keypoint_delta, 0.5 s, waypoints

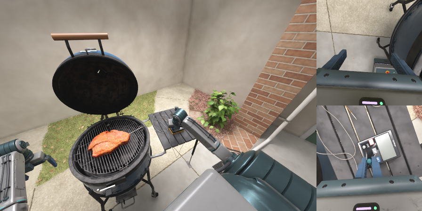R 120 603 551, -4 92 38, 100 0 8, 12. L -650 637 266, 0 100 0, 83 0 56, 110. Camera 656, 0 58 81, 100 0 0

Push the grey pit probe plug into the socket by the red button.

R505471514479500501525500503 L500500500501500500501500500
